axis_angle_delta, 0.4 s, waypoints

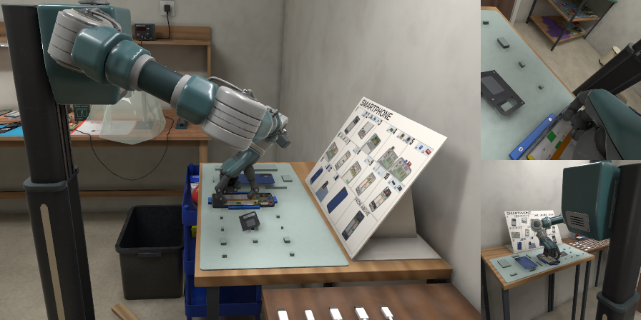R 387 -57 866, 2 -5 -100, -94 -33 -1, 38, tips 15 10 114, 15 83 115, 6 44 74, -10 40 66, -22 39 59. Base. Camera 308 -979 1306, 9 94 -33, 100 -8 2

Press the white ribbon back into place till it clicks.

position: 0.0 -0.1 -0.3; rotation: -0.14 -0.72 0.68 0.1; gripper: 3.8; thumb: 0.0 0.0 0.0; index: 0.0 0.1 0.0; middle: 0.0 0.0 0.0; ring: 0.0 0.0 0.0; little: 0.0 0.0 0.0
base: 0.0 0.0 0.0
